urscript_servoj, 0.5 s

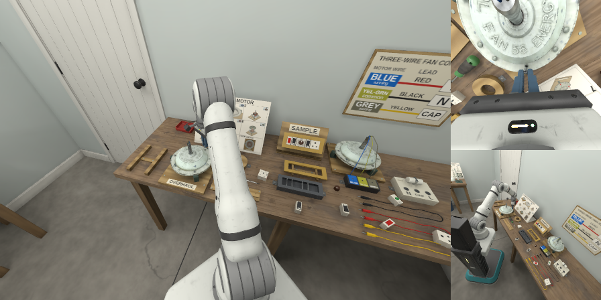R joints 21 44 83 0 53 -118, 642 -219 86, 0 0 -100, 99 12 0, 8. Torso joints 466. Base. Head -35 43. Camera -6 103 706, 60 -42 -68, -57 -82 0
servoj([0.3608, 0.7604, 1.4546, 0.0012, 0.9291, -2.0560])
rq_move(237)
set_torso([0.466])
set_base([0.000, 0.000, 0.0000])
set_head([-0.6073, 0.7443])

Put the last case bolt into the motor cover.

servoj([0.3610, 0.7769, 1.4433, 0.0080, 0.9165, -2.1334])
rq_move(255)
set_base([0.000, 0.000, -0.0001])
